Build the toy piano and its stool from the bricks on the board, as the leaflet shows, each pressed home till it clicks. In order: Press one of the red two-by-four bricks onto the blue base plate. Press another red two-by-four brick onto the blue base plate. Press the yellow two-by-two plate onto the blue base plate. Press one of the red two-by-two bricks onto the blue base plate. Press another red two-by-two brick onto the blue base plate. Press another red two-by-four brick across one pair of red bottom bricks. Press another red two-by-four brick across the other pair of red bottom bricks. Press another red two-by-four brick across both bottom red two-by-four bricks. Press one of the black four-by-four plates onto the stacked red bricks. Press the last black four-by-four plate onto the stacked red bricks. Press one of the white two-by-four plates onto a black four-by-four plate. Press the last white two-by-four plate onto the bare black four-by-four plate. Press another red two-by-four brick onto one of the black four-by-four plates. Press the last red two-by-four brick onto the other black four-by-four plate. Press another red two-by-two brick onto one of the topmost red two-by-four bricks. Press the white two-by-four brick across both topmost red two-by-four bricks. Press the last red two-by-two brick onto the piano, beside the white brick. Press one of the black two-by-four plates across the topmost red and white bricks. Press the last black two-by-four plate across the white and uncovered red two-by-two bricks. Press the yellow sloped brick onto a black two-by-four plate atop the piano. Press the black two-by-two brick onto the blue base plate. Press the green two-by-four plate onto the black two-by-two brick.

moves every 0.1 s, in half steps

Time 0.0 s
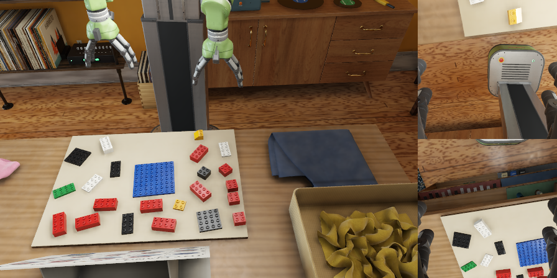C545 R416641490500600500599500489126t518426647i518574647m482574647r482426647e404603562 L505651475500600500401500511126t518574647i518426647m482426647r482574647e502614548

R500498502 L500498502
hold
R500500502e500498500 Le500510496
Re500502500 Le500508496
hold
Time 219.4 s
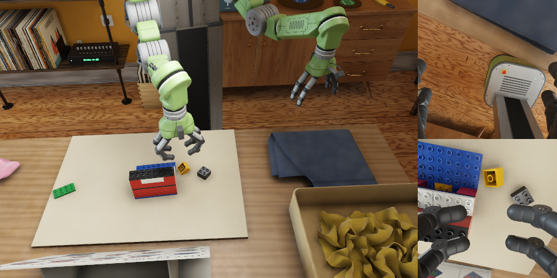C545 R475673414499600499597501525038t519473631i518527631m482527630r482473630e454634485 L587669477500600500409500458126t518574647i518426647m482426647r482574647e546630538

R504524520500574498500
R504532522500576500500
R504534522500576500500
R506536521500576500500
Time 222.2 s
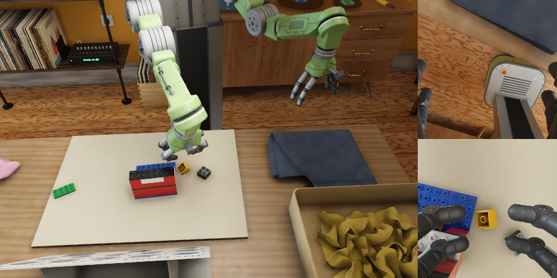C545 R475679423482590539590500543040t519472631i518528631m482528630r482472630e460617472 L587669476500600500409500458126t518574647i518426647m482426647r482574647e546630538

R498478500521420514500
R498482500518418516500e551464491
R498486502516418519500e547496511
R498490504512418523500e539520532
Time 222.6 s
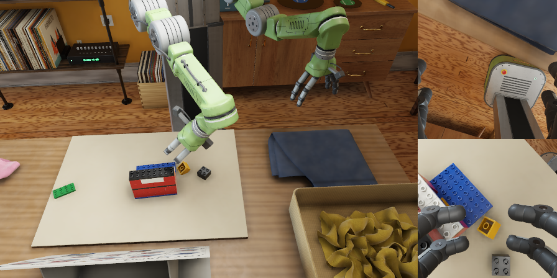C545 R474675422449581529550500587040t519472631i518528631m482528630r482472630e470609470 L587669476500600500409500458126t518574647i518426647m482426647r482574647e546630538

R496494504508418523500e529538549
R494496505506420523500
R494502505503420526500
R492512505499418526500
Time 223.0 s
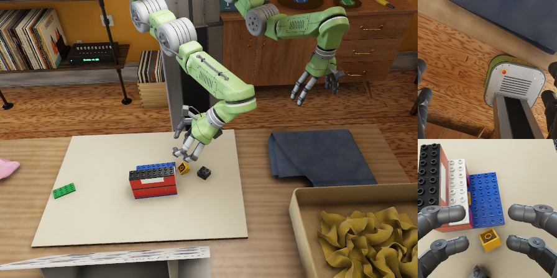C545 R473674421428569494492500600040t519472631i518528631m482528630r482472630e473617484 L587669477500600500409500458126t518574647i518426647m482426647r482574647e546630538

R490524505494422525500
R492548503494446521500
R494566503494470517500
R496558500495488513500
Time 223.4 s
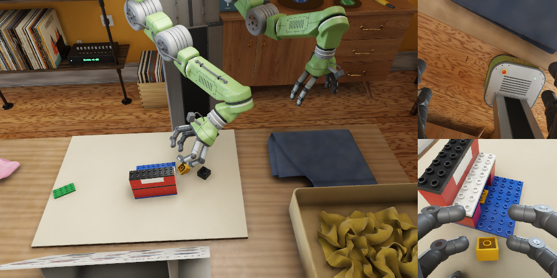C545 R472684421426558466458499591040t519472631i518528631m482528630r482472630e469630498 L587669477500600500409500458126t518574647i518426647m482426647r482574647e546630538

R498538500497496506500
R500518500
R498506504
hold
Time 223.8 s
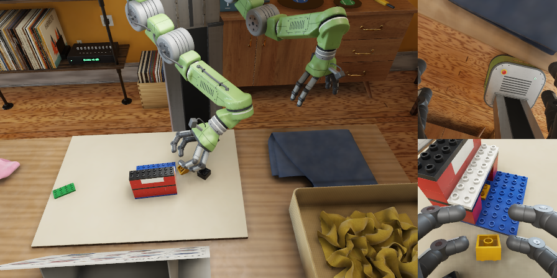C545 R472688420425556465457499590040t519472631i518528631m482528630r482472630e470632498 L587669476500600500409500458126t518574647i518426647m482426647r482574647e546630538

hold
hold
hold
R498500498
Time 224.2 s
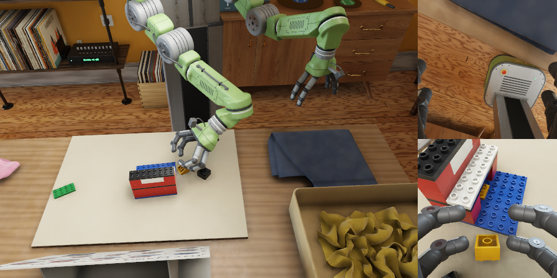C545 R472688420425556465457499590040t519472631i518528631m482528630r482472630e469632498 L587669477500600500409500458126t518574647i518426647m482426647r482574647e546630538

hold
hold
hold
R496512502498500500500e500516500
R498526504
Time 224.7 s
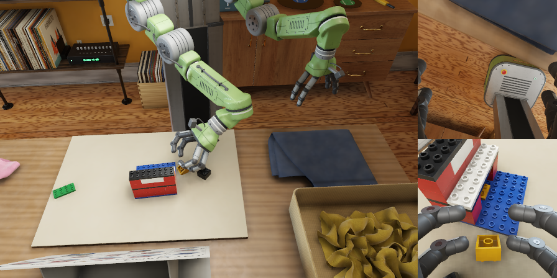C545 R472689420425556465458500591040t519472631i518528631m482528630r482472630e469633498 L587669477500600500409500458126t518574647i518426647m482426647r482574647e546630538

R498530504
R500524500
R498520500
R498512502
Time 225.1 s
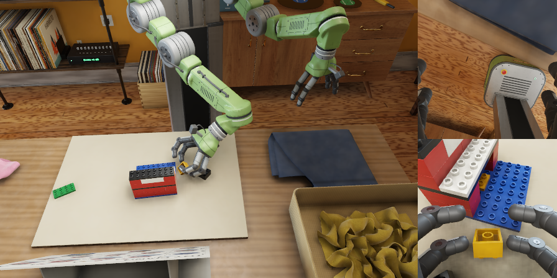C545 R472695420425556465458500591040t519472631i518528631m482528630r482472630e470635497 L587669476500600500409500458126t518574647i518426647m482426647r482574647e546631538

hold
R498500502
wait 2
Rt500504500i500497500m500497500r500503500
Rt500506500i500495500m500495500r500505500
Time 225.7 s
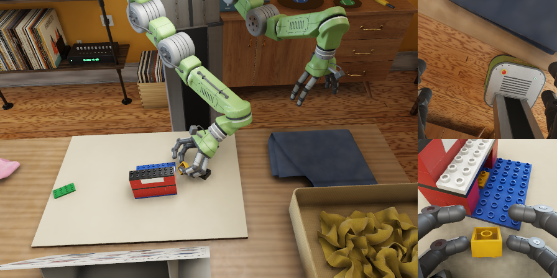C545 R472696421425556465458500591039t519473631i518527631m482527630r482472630e470636497 L587669477500600500409500458126t518574647i518426647m482426647r482574647e546631538

Ri500495500
Ri500495500m500495500r500505500
Rt500501500i500496500m500496500r500505500
Rt500502500m500499500r500500501
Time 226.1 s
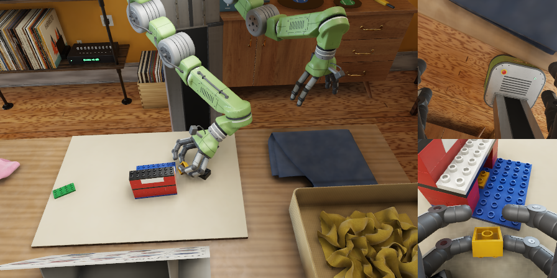C545 R472696421425556465458500591027t519478631i518521631m482522631r482477631e470636497 L587669477500600500409500458126t518574647i518426647m482426647r482574647e546631538

Rt500498500i500499500r500501500
Rt500499499i500497498m500496498r500504498
Rt500501498i500494497m500493497r500507496
Rm500493497r500507497
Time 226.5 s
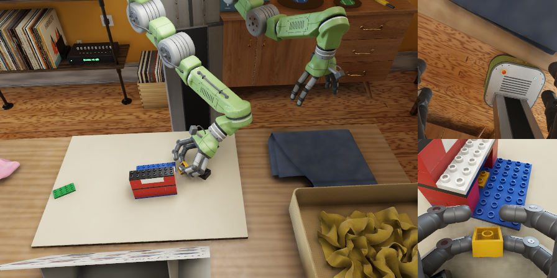C545 R472696421425556465458500591024t519478630i518518629m482522630r482478630e470636497 L587669477500600500409500458126t518574647i518426647m482426647r482574647e546631538

Rt500503499i500495499m500492498r500508498
Ri500498500
hold
Rt500500502i500506503m500498500r500502500
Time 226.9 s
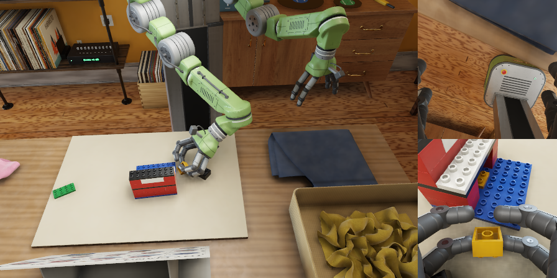C545 R472696421425556465458500591018t519481629i518514628m482521631r482478631e470636497 L587669477500600500409500458126t518574647i518426647m482426647r482574647e546631538

hold
R498496500i500505502r500503499
R498494500m500497499r500504499
R496490500503502492500
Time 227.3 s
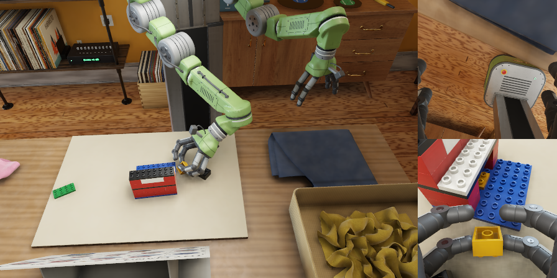C545 R472695420425556465458500591023t519480631i518520631m482522631r482478631e470636497 L587669477500600500409500458126t518574647i518426647m482426647r482574647e546631538

R496488502508506481500m500496499r500505499
R497486506512514475500r500505498
R499486512511520471500m500495499
R506486520511526467500m500495498r500506498
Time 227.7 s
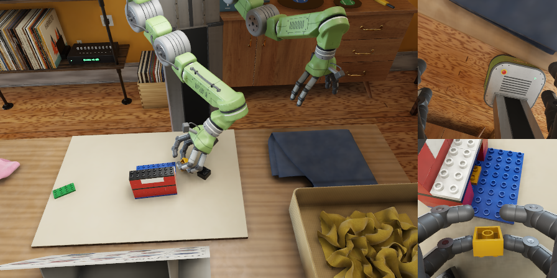C545 R472693422435572478468500595024t519480631i518520631m482522632r482478631e467634497 L587669477500600500409500458126t518574647i518426647m482426647r482574647e546631538

R511488525510530463500m500494498r500506498
R513492531510534459500
R516494537508538457500m500493497r500506497
R518496540505540453500
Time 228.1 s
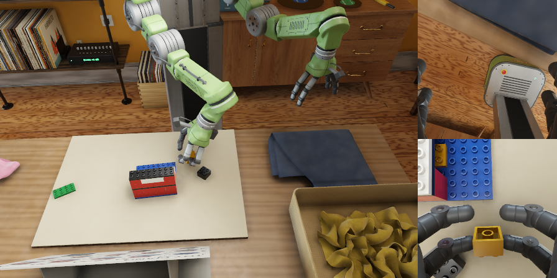C545 R477692430457590496493501600024t519480631i518520631m482522631r482479631e463632496 L587669476500600500409500458126t518574647i518426647m482426647r482574647e546631538

R520498542501542452500r500507497
R520500542497542454500m500492497
R522502542495542454500
R522506540491540455500m500492496r500508497
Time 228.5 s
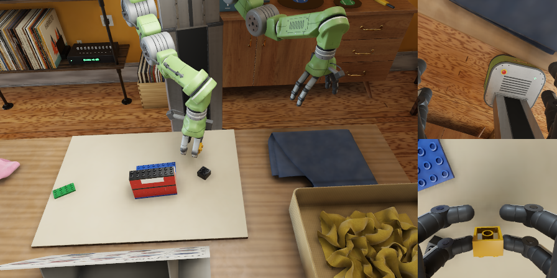C545 R483692438490599502524501597024t519480631i518520631m482522631r482479631e454638504 L587669477500600500409500458126t518574647i518426647m482426647r482574647e546631538

R520510538488540457500
R517512532486536459500m500491496
R515512527484532461500
R512514519485528465500r500509497
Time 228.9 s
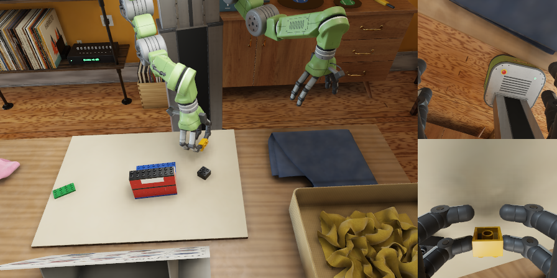C545 R488695444518598490548501588024t519480631i518520631m482521631r482479631e446647518 L587669477500600500409500458126t518574647i518426647m482426647r482574647e546631538

R507516513485522469500m500491496r500509496
R503518506485516473500
R500518504486510479500m500490496
R500512502491504489500r500510496
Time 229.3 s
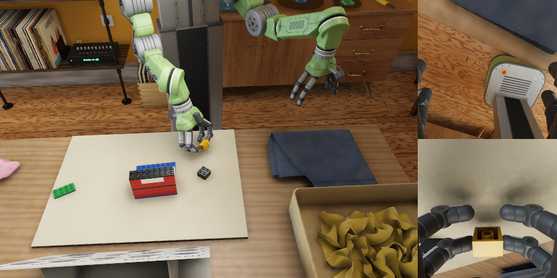C545 R489698445532592478557500582024t519480631i518520631m482521631r482479631e440652529 L587669477500600500409500458126t518574647i518426647m482426647r482574647e546631537

R500504502495502494500
hold
R498500502500500500500
Rm500489496r500511496
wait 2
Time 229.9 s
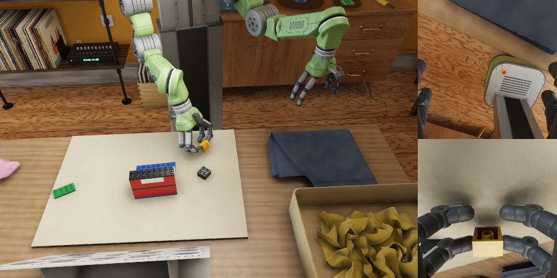C545 R489698445533591477557500582024t519480631i518520631m482521631r482479631e440652530 L587669477500600500409500458126t518574647i518426647m482426647r482574647e546631537

R498504500
R498508500m500488495r500512495
R496508502500500502500
R494504505502500504500
